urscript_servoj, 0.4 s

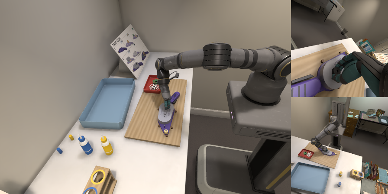R joints -31 71 -58 88 -95 -93 27, 472 32 58, 1 0 -100, -24 97 0, 19, tips 12 23 104, 18 55 106, 4 55 104. Torso joints 576. Base. Camera 372 649 662, 25 -72 -65, -96 -25 -9
servoj([-0.5393, 1.2372, -1.0077, 1.5306, -1.6597, -1.6295, 0.4634])
rq_move(194)
set_thumb([0.012, 0.023, 0.104])
set_index([0.018, 0.055, 0.106])
set_middle([0.004, 0.055, 0.104])
set_torso([0.576])
set_base([0.000, 0.000, 0.0000])

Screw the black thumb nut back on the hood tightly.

servoj([-0.7557, 1.0241, -1.0015, 2.0526, -1.1943, -1.1329, 0.9691])
rq_move(240)
set_thumb([0.015, 0.031, 0.102])
set_index([0.017, 0.049, 0.104])
set_middle([0.004, 0.053, 0.104])
set_base([0.000, 0.000, 0.0001])
